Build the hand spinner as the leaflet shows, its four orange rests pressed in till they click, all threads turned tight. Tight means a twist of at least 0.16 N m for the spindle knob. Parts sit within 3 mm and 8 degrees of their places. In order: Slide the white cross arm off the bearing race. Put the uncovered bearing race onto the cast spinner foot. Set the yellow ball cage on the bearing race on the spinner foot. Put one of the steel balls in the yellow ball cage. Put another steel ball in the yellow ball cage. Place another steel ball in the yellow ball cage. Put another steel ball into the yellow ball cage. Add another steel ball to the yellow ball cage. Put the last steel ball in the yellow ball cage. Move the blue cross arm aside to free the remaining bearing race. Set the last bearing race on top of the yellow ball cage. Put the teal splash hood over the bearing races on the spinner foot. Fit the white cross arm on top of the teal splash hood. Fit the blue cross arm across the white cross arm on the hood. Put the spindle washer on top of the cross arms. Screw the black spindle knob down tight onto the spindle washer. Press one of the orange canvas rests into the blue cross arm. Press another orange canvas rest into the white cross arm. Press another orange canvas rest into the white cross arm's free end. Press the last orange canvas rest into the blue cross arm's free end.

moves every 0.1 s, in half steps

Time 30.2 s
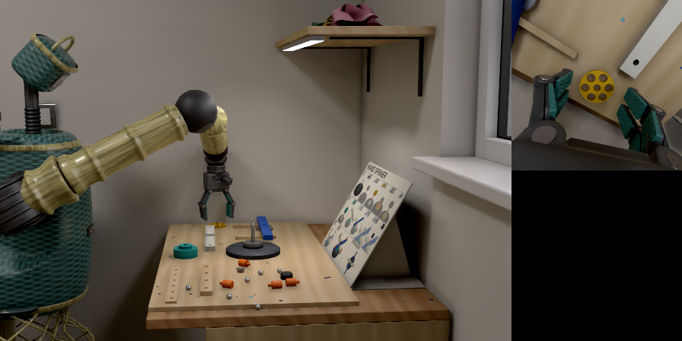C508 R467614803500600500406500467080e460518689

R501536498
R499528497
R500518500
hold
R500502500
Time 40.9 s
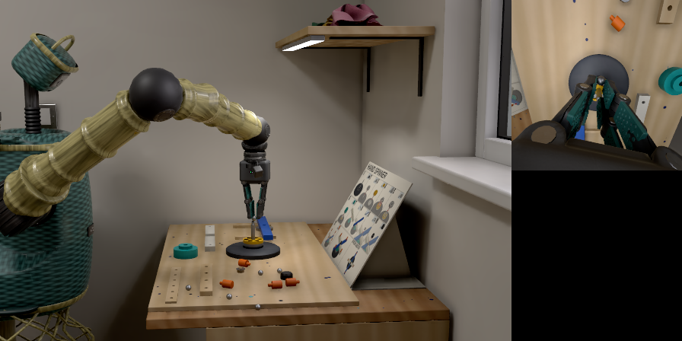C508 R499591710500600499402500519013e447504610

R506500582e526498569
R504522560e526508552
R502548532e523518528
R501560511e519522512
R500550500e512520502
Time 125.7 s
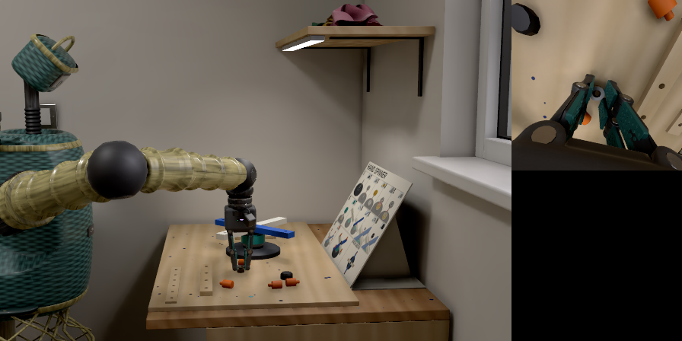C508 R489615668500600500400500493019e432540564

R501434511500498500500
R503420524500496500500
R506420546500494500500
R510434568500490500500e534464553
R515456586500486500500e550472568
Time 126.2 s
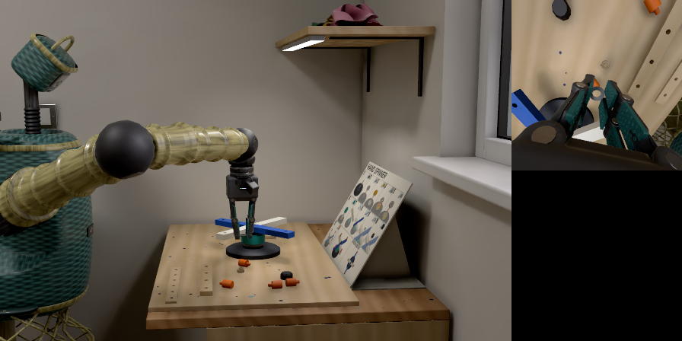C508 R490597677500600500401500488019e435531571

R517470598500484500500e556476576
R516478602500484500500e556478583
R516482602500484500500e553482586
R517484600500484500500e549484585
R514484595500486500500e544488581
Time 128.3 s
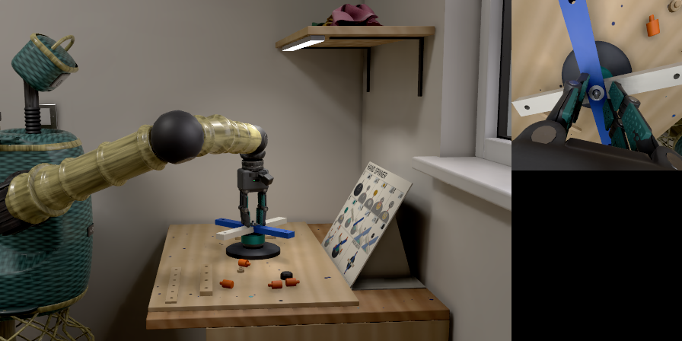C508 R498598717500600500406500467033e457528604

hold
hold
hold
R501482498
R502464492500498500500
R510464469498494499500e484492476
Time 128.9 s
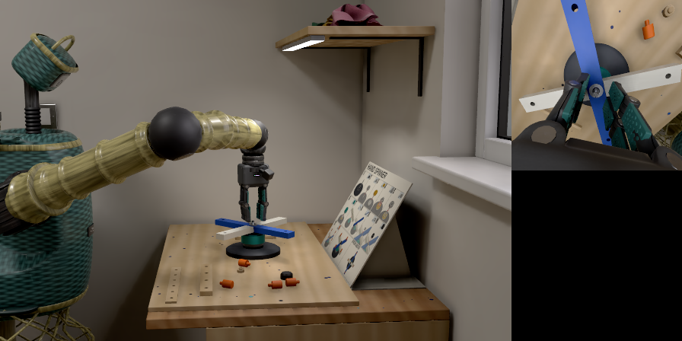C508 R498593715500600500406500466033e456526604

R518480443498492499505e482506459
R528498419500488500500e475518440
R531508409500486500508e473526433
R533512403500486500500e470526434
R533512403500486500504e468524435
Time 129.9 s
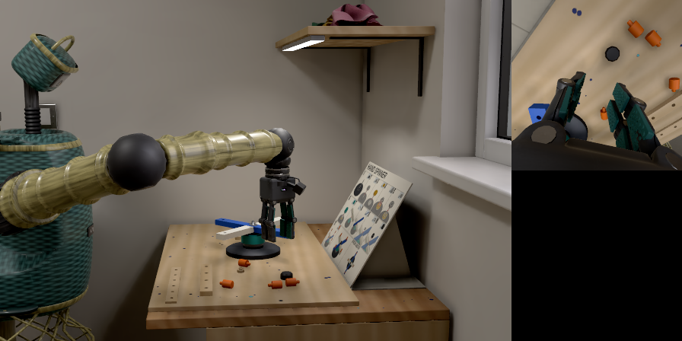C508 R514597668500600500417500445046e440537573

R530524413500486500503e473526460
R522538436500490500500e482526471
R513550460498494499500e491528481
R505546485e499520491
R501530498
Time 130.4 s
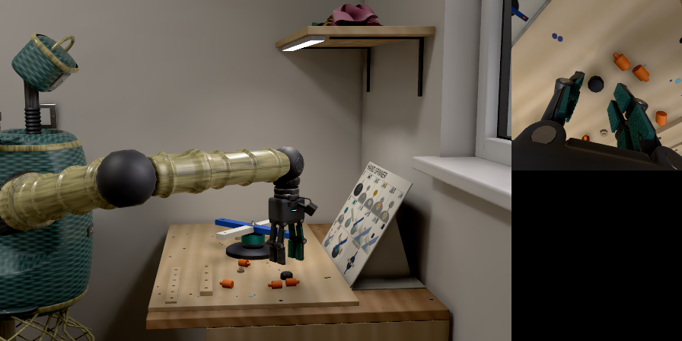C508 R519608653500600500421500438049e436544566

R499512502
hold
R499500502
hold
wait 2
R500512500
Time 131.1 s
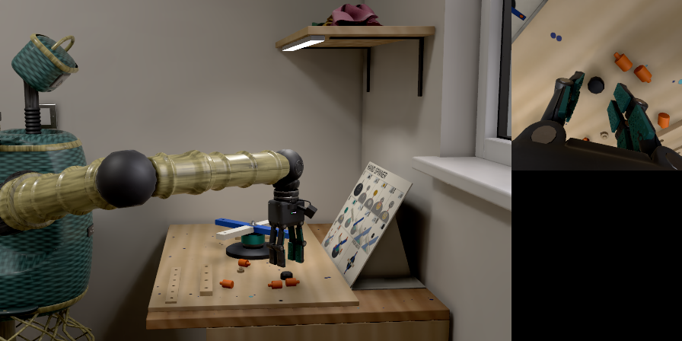C508 R519609653500600500421500438049e436545566

R502524501
R501532503
R501534503
R501528503
R500518500e504516499
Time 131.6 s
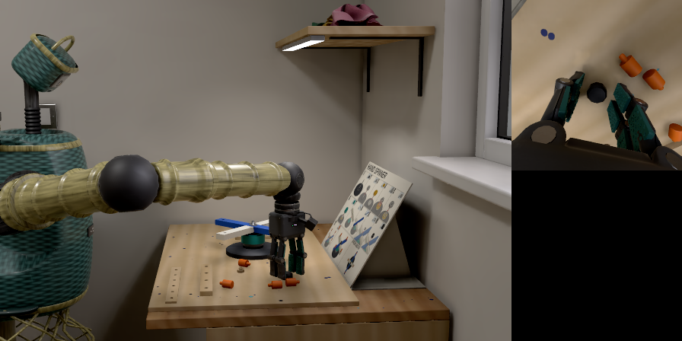C508 R519617654500600500421500438049e438547567

Re499510496
hold
hold
R499500502500502500470
hold
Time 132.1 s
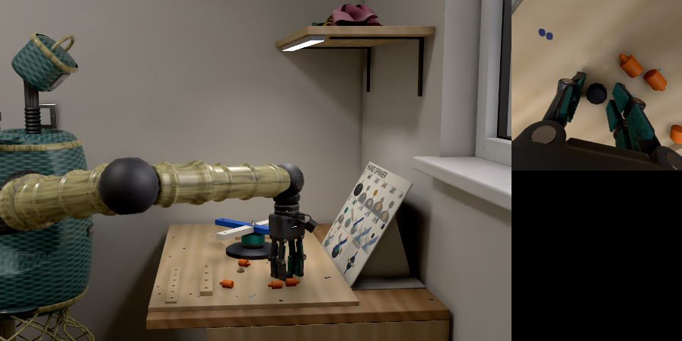C508 R519618653500600500421500439044e438548566

hold
hold
hold
hold
R499480502
R499460504500496500500
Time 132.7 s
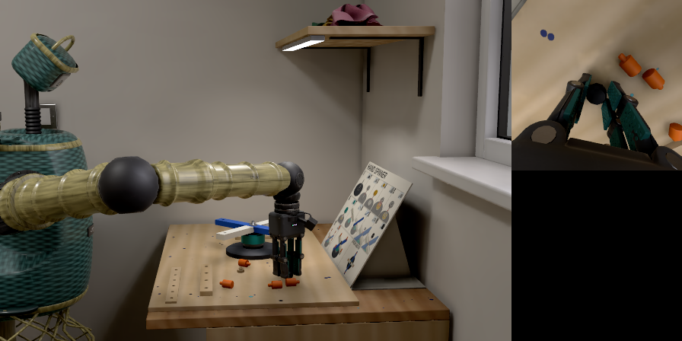C508 R519617653500600500421500439029e437547566

R495442517500486500500
R490436532500476500500e506478514
R481448553500460500500e517484524
R476468568499448502500e523488528
R474476576500442500500e527488534
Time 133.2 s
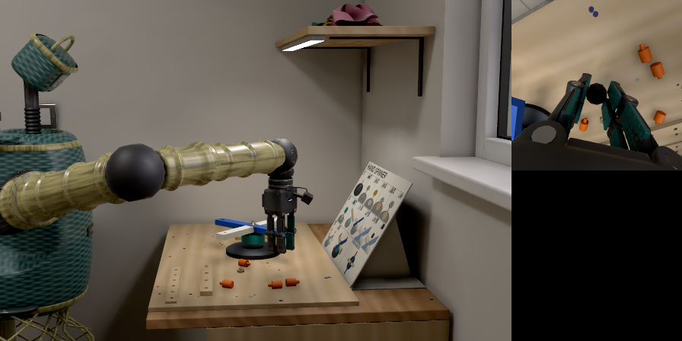C508 R515603666500600500446500416029e440542571

R473478578500440500500e528490536
R474476576500440500500e528490538
R474478576500440500500e529490541
R474476576500440500500e529488543
R474476576500440500500e529490543
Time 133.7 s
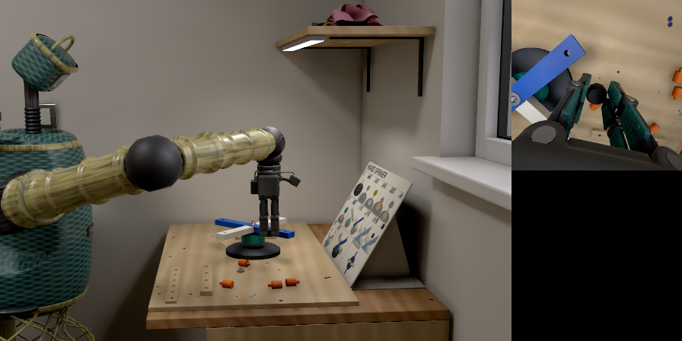C508 R508597686500600500500500400029e448539581

R473478578500442500500e530494545
R474478576499442502500e529494547
R474478576499440502500e529494549
R474478576500442500500e527494548
R475478572500446500500e525494548
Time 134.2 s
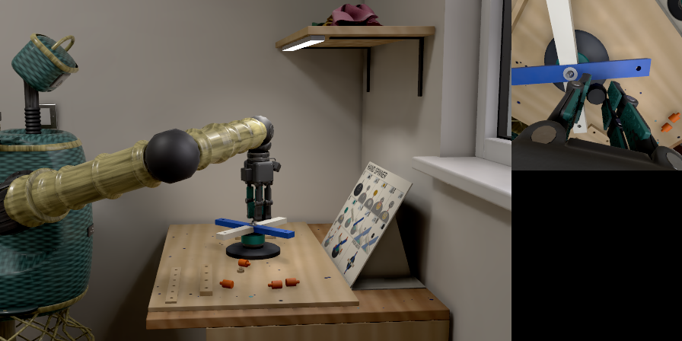C508 R502591705500600500548500412029e456537595

R478482564500450500500e522496543
R482494549502460501500
R487508534502472501500
R494518519500484500500
R498518508
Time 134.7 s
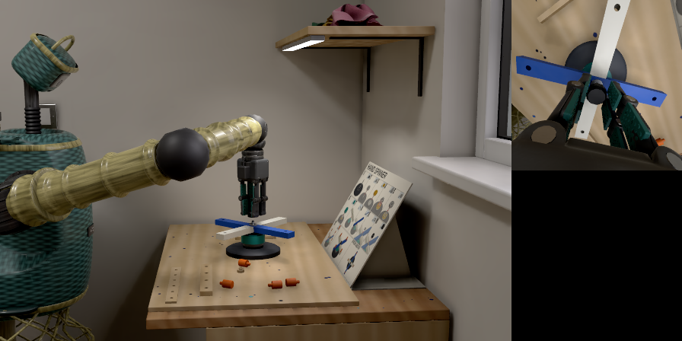C508 R498591717500600500573500432029e460537603

R499512502
hold
hold
hold
R499506502
R499514504
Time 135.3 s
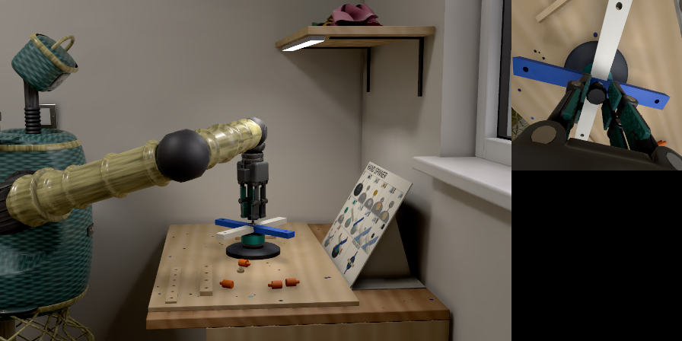C508 R498593717500600500574500432029e460538603

R499516504
R499512502
hold
R500502500
R500500500500500500500e503510499
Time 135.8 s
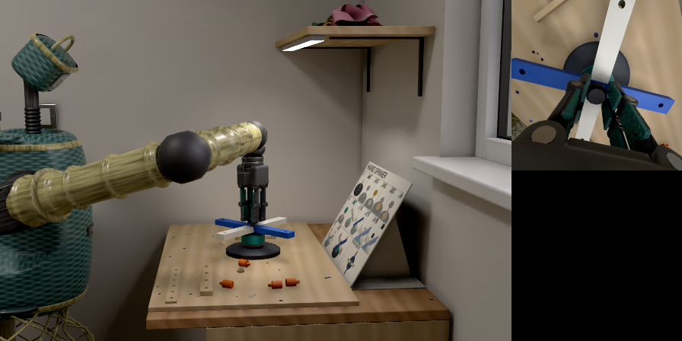C508 R498595717500600500574500432029e461538603

Re502506501
hold
R500502500500502500500
R500502500500516500500
R500502500500534500500e498494499
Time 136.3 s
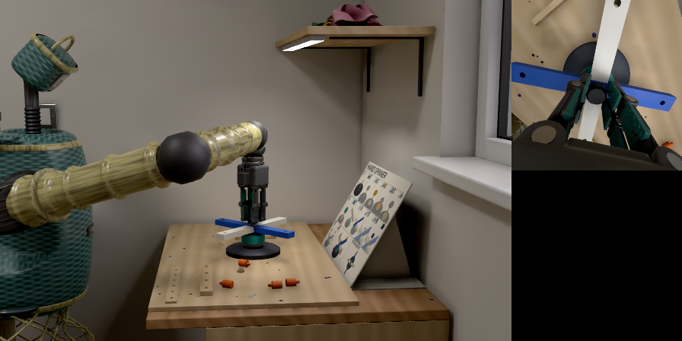C508 R498595717500600500568500427029e461539603

R500502500500564500500
R500502500500592500500e493478502
R499500502500604500500e493478502
R499500502500606500500
R497500501500606500500e490468505
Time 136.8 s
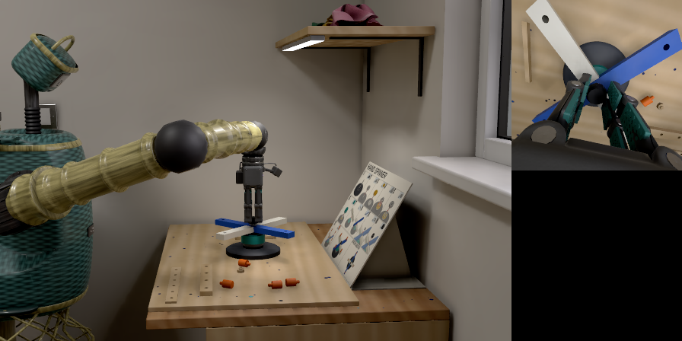C508 R498595717500600500488500401029e459533604

R497500501500606500500e491472503
R499500502502606501500
R499500504500606500500e489468507
R499500504500606500500
R499500504501606498500e489468507
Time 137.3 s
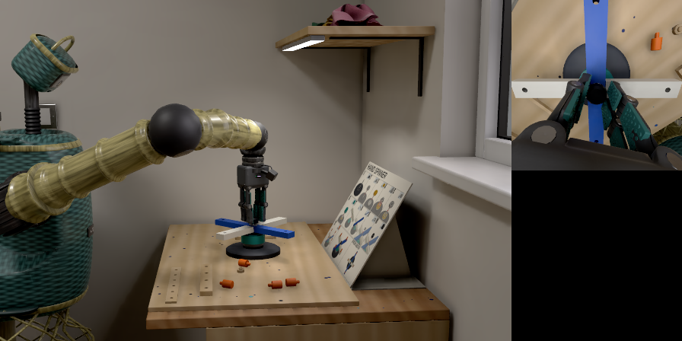C508 R498595717500600500416499446029e456524606

R499500504501606498500
R501500504503606499500e486464510
R501500504503606499500e486464512
R501500504501606498500e485464514
R503500505501606498500
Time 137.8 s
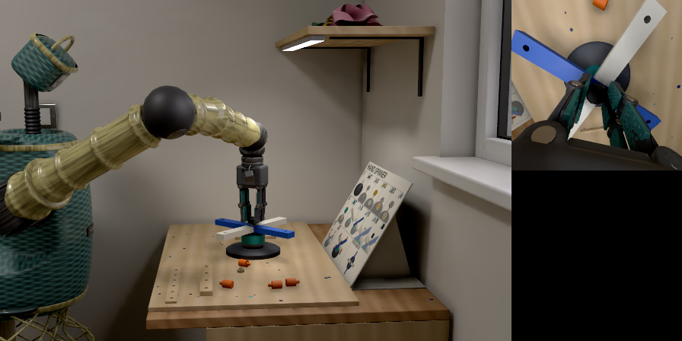C508 R497595717500600500409500541029e452514608

R503500505501606498500e483458520
R503500505501606498500
R503500505501606498500e480456523
R503500503501606498500
R503500503503606499500e479454527
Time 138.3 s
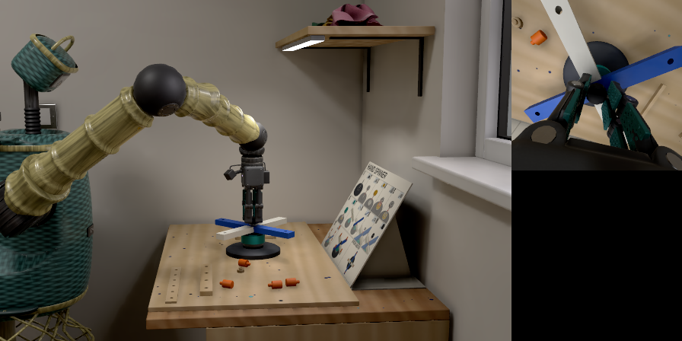C508 R497596717500600500494500600029e447503614

R503500503501606498500e478454529
R503500503501606498500
R504500501501606498500e472452537
R504500501501606498500
R504500501501606498500e470450543
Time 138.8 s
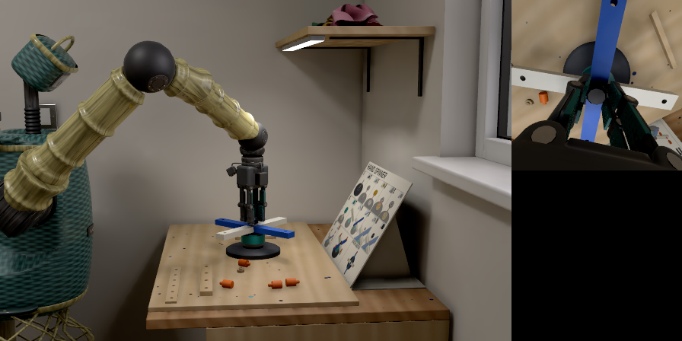C508 R497596717499600500580501560029e440490624

R504500501501600498500
R502500501501578498500e473462538
R503500499499550497500
R503500499499524497500
hold
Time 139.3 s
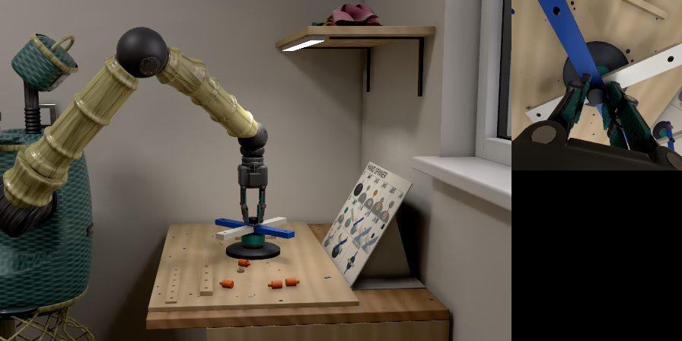C508 R497596718499600500599501513029e435482632

hold
R503500499501500498512
hold
hold
R499498502498498499500
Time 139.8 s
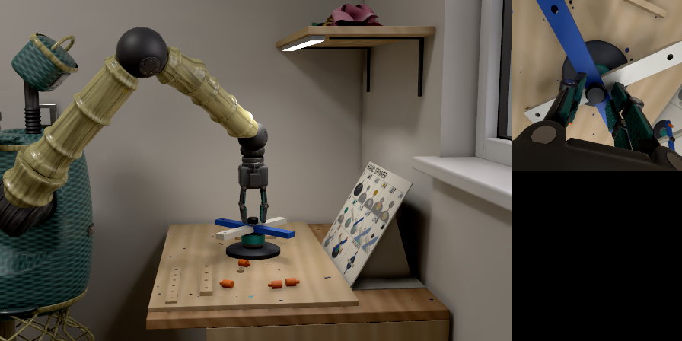C508 R498596717500600500599500512041e435481632

R499498502498496499500
R500500500500484500500
R498502499500466500500e514520477
R500502500500436500500
R500502500500408500500e531546455
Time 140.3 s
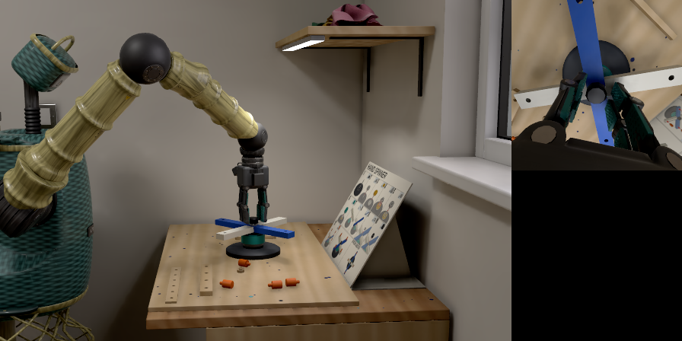C508 R498596717500600500592500538041e437485628

R499500502500396500500
R500500500500394500500e533552456
R500500500500394500500e532554460
R500502500500394500500e528552465
R499500502500396500500e526550470
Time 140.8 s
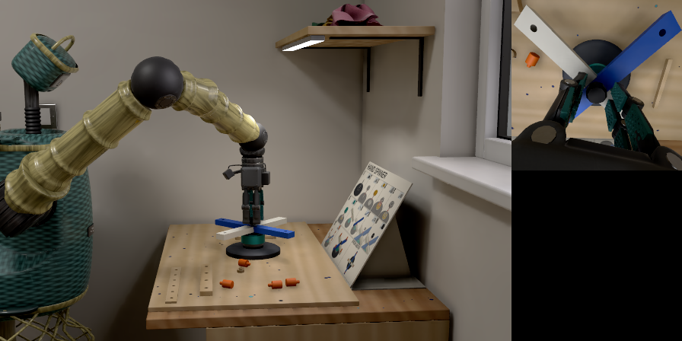C508 R498596717500600500519500598041e445499617

R499498502500396500500
R500500500498394499500e522546476
R500502500498394499500
R500502500500394500500e521546479
R499500502500394500500e521546481
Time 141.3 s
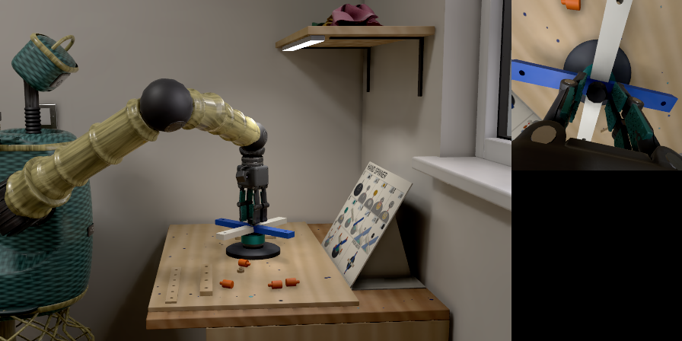C508 R498596717500600500422500562041e451511610

R500500500500394500500e517544485
R500500500500394500500e515540486
R499500502498394499500e516540488
R499500502498394499500
R499500502499394502500e513536492
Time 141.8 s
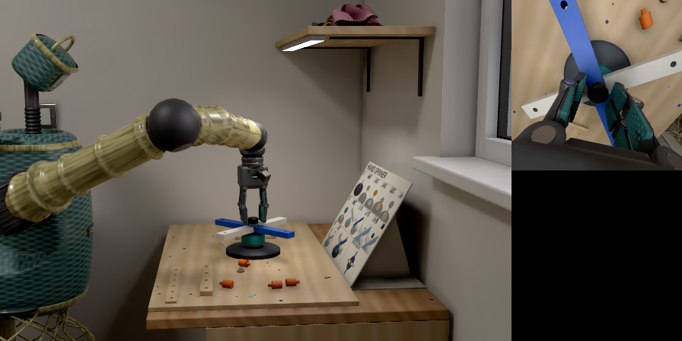C508 R498596717500600500405500469041e455521607

R500498500500396500500e514538490
R500502500500396500500
R498500499500394500500e511532493
R499500502498394499500e511536493
R500500500498394499500
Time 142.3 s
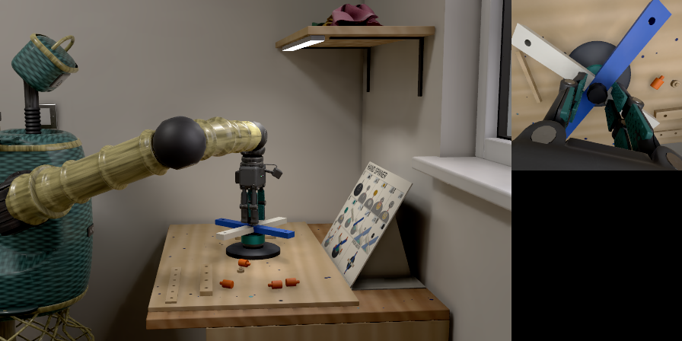C508 R498596717500600500473500404041e458531604

R499500502500394500500e510532495
R499500502500398500500
R500502500500422500500e507522498
R500500500500450500500
R499498502500476500500
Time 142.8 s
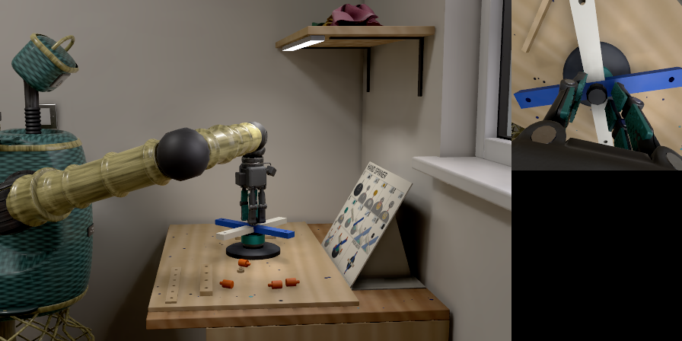C508 R498596717500600500542500409041e460537603

R500498500
hold
hold
R500500500500500500483
hold
hold
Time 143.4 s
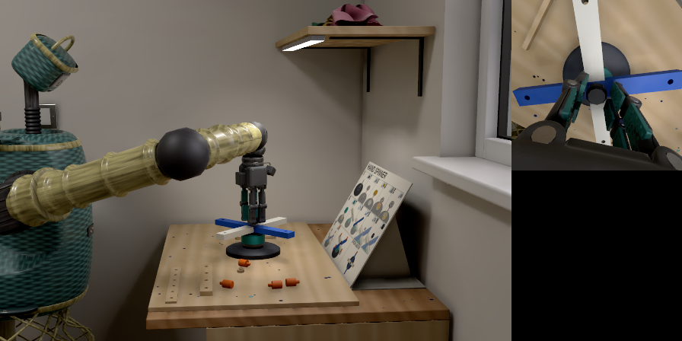C508 R498596717500600500543500410029e460537603

hold
R499500502500504500500
R499500502500516500500
R499500502500534500500e499496502
R499500502500564500500
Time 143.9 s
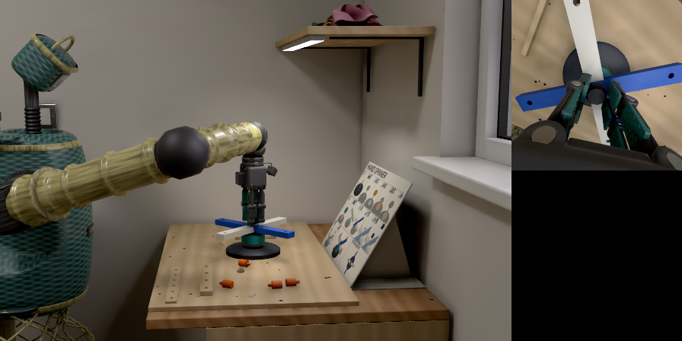C508 R498596717500600500531500405029e460536603

R499500502500592500500e493478502
R499500502500604500500
R499500502500606500500e492472506
R499500504500606500500
R499500504500606500500e489468507
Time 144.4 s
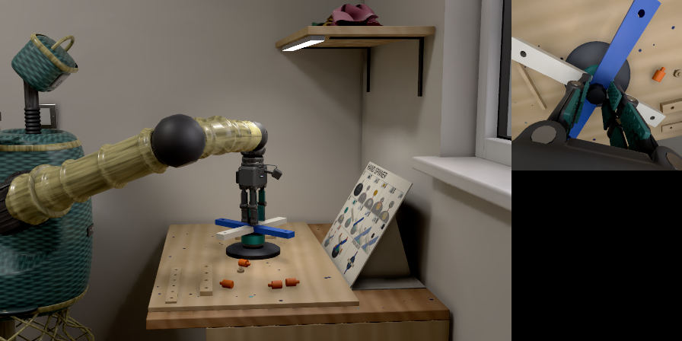C508 R498596717500600500443500418029e458528605

R499500504500606500500e489470507
R499500504501606498500
R499500504501606498500e489464509
R501500504500606500500
R501500504502606501500e486464512
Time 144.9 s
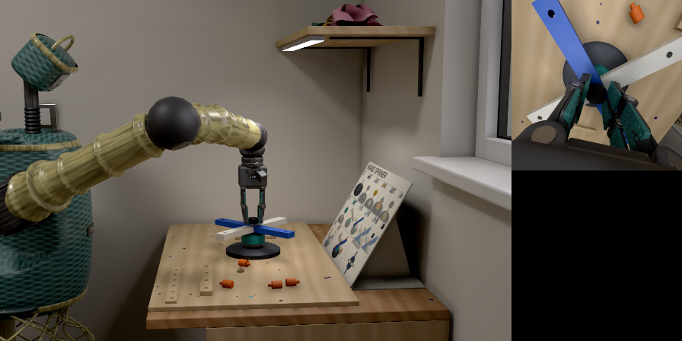C508 R497596717500600499400500492029e454519607

R501500504503606499500e485464514
R501500504501606498500e485462514
R503500505500606500500
R503500505500606500500e483458520
R503500503501606498500
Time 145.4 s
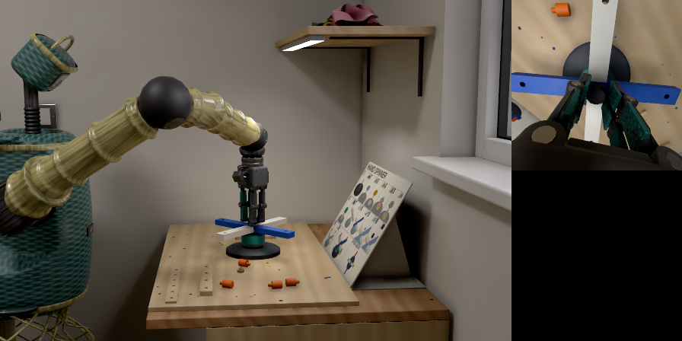C508 R497596717499600500439500579029e450508611

R503500503501606498500e478456523
R503500503501606498500
R503500503501606498500e476454528
R503500503501606498500
R504498501500606500500e475452534
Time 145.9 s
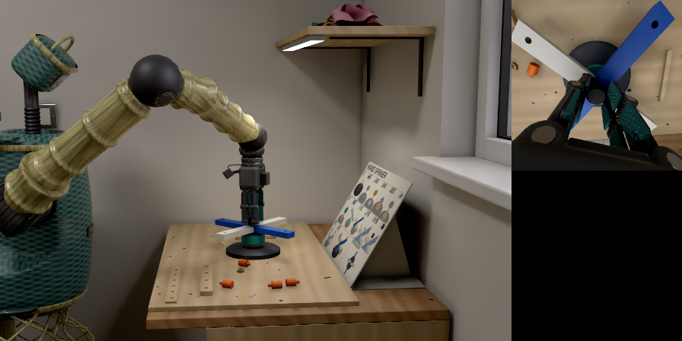C508 R497596717500600500541500591029e444496619

R504500501500606500500
R502500501501606498500e468450542
R502500501499602497500e469452545
R502498501501578498500
R502498501501550498500
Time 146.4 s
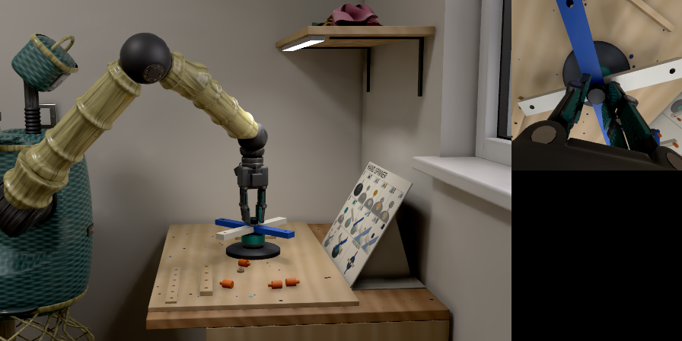C508 R497596717500600500597500524029e437484629

R502498501500524500500
R502498501498508499500
hold
hold
R502498501501498498512
